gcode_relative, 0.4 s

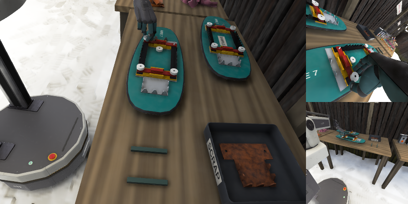R 650 115 925, -2 0 -100, 52 -85 -1, 31, tips 15 24 121, 24 70 122, 6 71 122, -8 29 68, -17 30 60. Base. Camera 705 -640 1338, 1 68 -73, 99 10 10

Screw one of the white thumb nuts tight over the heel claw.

G91 G1 X-0.8 Y0.4 Z-1.0 A0.0 B0.1 C49.3 S30.8
M100 (ring) 0.0 2.4 7.6
M100 (little) -0.2 2.1 6.8
